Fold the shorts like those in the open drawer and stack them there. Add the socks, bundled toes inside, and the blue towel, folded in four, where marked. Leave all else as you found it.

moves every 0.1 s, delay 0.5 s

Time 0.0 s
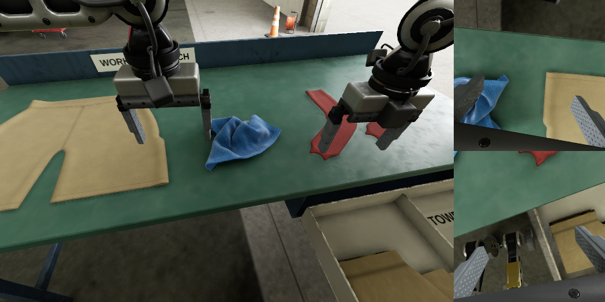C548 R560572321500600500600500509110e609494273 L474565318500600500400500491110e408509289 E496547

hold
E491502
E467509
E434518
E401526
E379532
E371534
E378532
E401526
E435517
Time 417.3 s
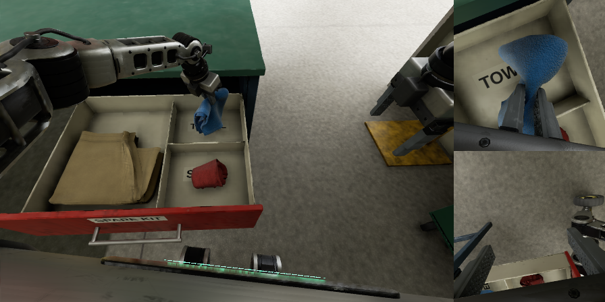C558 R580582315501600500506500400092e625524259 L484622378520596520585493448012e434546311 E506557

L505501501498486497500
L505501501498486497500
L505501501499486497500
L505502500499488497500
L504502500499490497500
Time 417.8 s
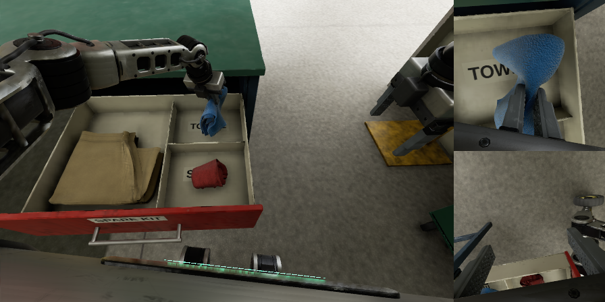C558 R580582315501600500506500400092e625524259 L486623379520595523595487472012e435546311 E506557

L503501500499492498500
L502501500500494499500
L501500500500497499500
hold
hold
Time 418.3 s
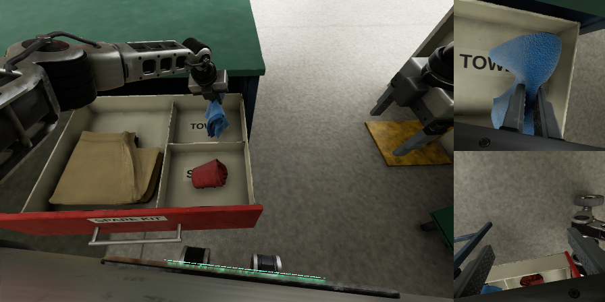C558 R580582315501600500506500400092e625524259 L489624379520594526598480498012e437547311 E506557

hold
hold
hold
hold
hold
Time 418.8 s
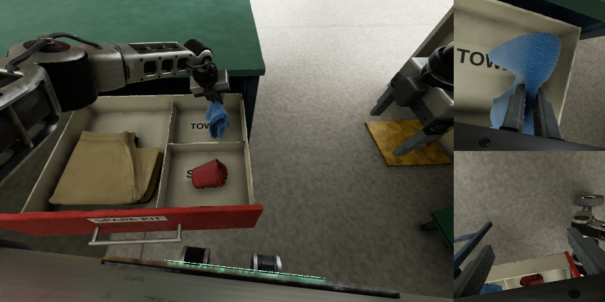C558 R580582315501600500506500400092e625524259 L490624379520594527598479503012e437547311 E506557

hold
L503501501500500497500
L506501501500500494500
L508502502500500491500
L511502502501501488500
L512503501501502487500
L513504501501502487500
L513505502501501487500
L513505502501501487500
L512505501501502488500
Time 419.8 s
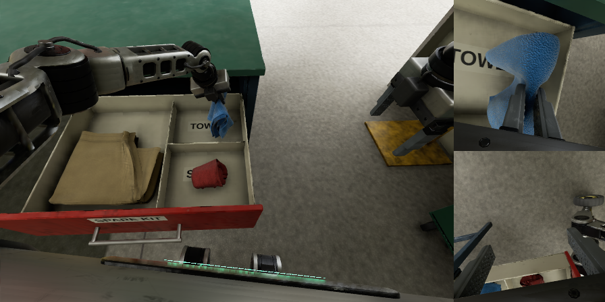C558 R580582315501600500506500400092e625524259 L492624380527592527596471502012e436549310 E506557

L510505500501502490500
L508504500501501493500
L505503501501500495500
L503502500
hold
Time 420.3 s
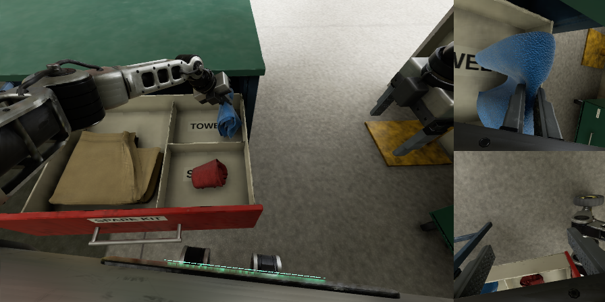C558 R580582315501600500506500400092e625524259 L499627381549583528586449499012e436557307 E506557

L500500500500501499500
L500500500
hold
hold
hold
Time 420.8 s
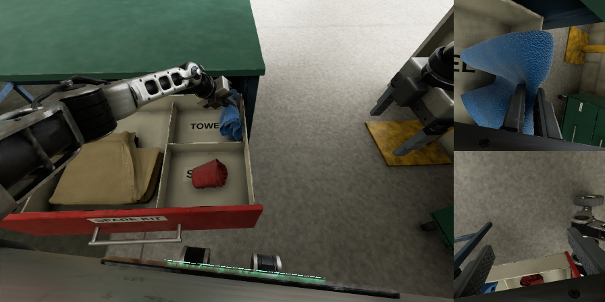C558 R580582315501600500506500400092e625524259 L502629381558576529580440497012e439561306 E506557

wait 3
L497500499
L493501499501500498500
L489502499
L488502499500501498500
L486502499500501498500
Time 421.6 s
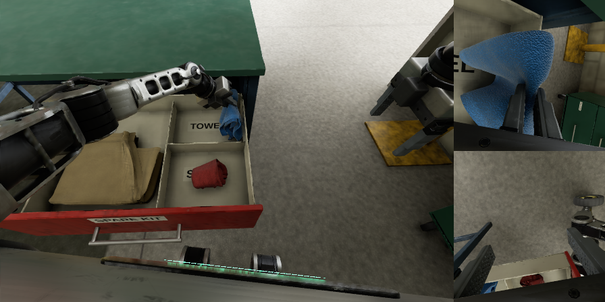C558 R580582315501600500506500400092e625524259 L502629381559576528580440496012e440561306 E506557

L485502499
L485501499
L486500499500500498500
L485501499
L485502499
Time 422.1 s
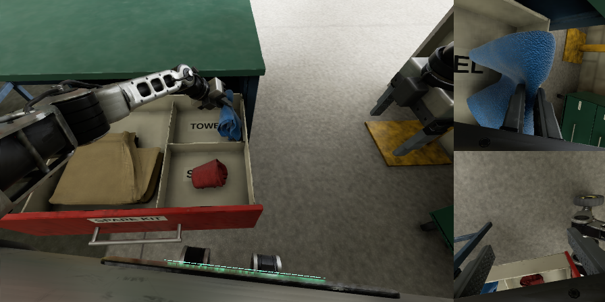C558 R580582315501600500506500400092e625524259 L497630381560574528578438496012e436562305 E506557

L485501499
L486501499
L487502499
L490502499
L492501500
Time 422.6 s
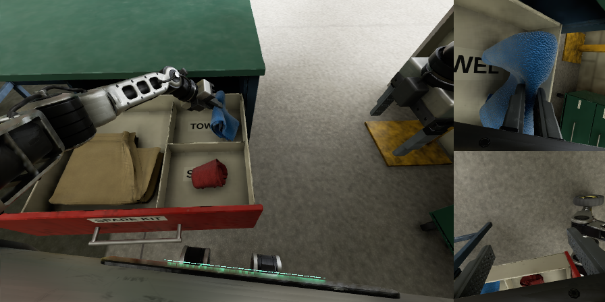C558 R580582315501600500506500400092e625524259 L489631380562573529577437496012e429564303 E506557

L494501500
hold
hold
hold
hold
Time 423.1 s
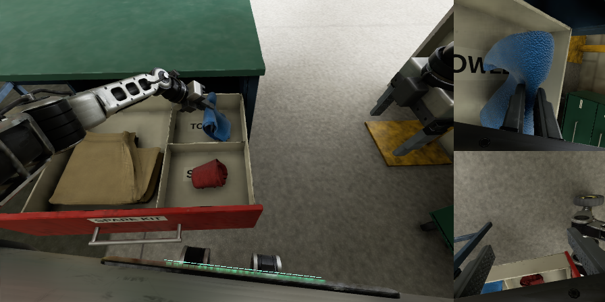C558 R580582315501600500506500400092e625524259 L482632379562573529577437496012e425564301 E506557

hold
L501499499
hold
hold
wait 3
L497500500
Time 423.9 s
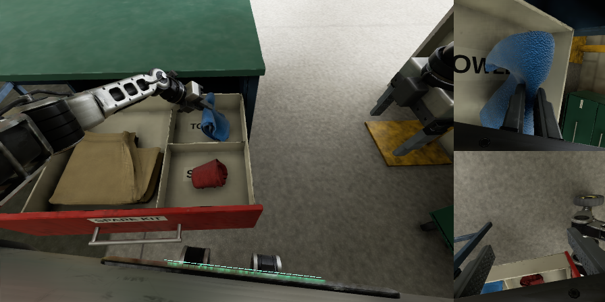C558 R580582315501600500506500400092e625524259 L481632379562573529577437496012e424564301 E506557

L493500500
L489501500
L488501500
L487502499
L487503499
L488504499
L488505500
L488506500
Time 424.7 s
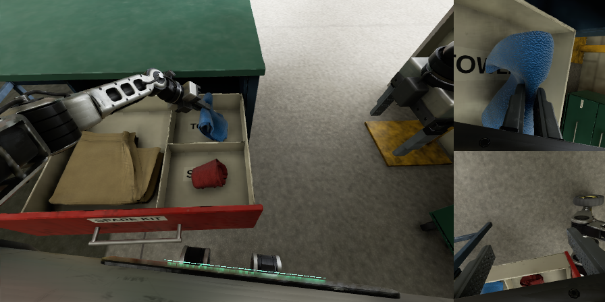C558 R580582315501600500506500400092e625524259 L478632379562573529577437496012e423564300 E506557

L489506499501500500500
L489507499
L489508499501500500500
L490509499501500501500
L491509499501500502500
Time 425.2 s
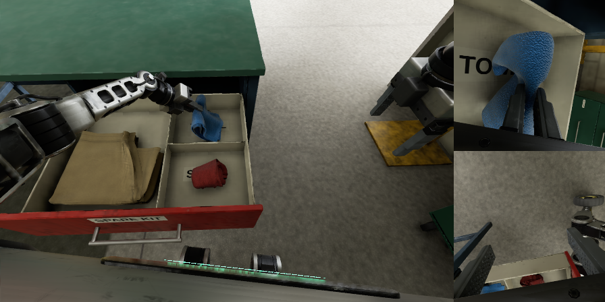C558 R580582315501600500506500400092e625524259 L471634379562573529577437496012e421565299 E506557

L492509500501500502500
L493508500501499502500
L495506500
L496504499500500501500
L499502499
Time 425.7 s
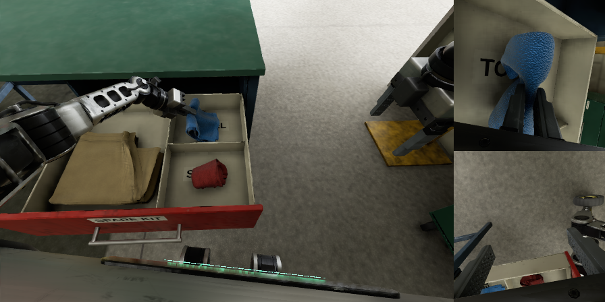C558 R580582315501600500506500400092e625524259 L465638378560574530578438495012e420567298 E506557

hold
hold
R497501502500505501500
R495502505501509501500
R493503508501513501500
